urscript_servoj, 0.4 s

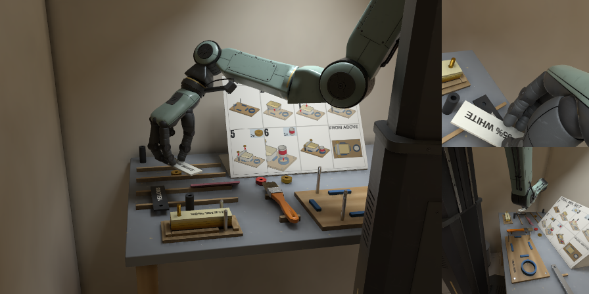R joints -68 17 83 34 -86 -65, 166 533 109, -2 -1 -100, -70 71 0, 16, tips 18 38 148, 30 70 150, 8 76 149, -13 51 67. Torso joints 824. Base. Camera -764 297 472, 93 12 -33, 13 -99 1
servoj([-1.1798, 0.3015, 1.4554, 0.5999, -1.4989, -1.1296])
rq_move(219)
set_thumb([0.018, 0.038, 0.148])
set_index([0.030, 0.070, 0.150])
set_middle([0.008, 0.076, 0.149])
set_ring([-0.013, 0.051, 0.067])
set_torso([0.824])
set_base([0.000, 0.000, 0.0000])

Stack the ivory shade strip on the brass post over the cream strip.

servoj([-1.2717, 0.4046, 1.2957, 0.6548, -1.6840, -1.4642])
rq_move(252)
set_thumb([0.020, 0.048, 0.146])
set_index([0.030, 0.066, 0.149])
set_middle([0.008, 0.072, 0.148])
set_base([0.000, 0.000, 0.0003])
